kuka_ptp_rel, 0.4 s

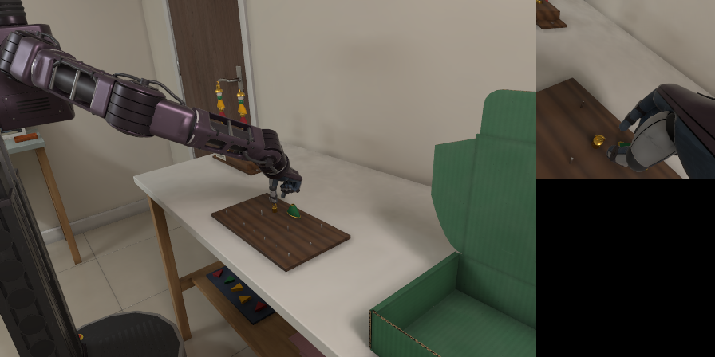R joints 56 61 -83 62 127 -37 -42, 520 -358 58, -9 24 -97, 94 35 0, 12, tips 13 22 104, 13 56 105, 5 37 63, -8 34 56, -18 33 50. Torso joints 710. Base. Camera 110 -1112 458, 42 83 -38, 87 -48 -9

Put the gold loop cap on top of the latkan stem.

PTP_REL {A1 -2.61, A2 -2.42, A3 -1.43, A4 -1.33, A5 2.82, A6 3.72, A7 -3.01}
GRIP(11.4)
SET_torso({t1 2.6})
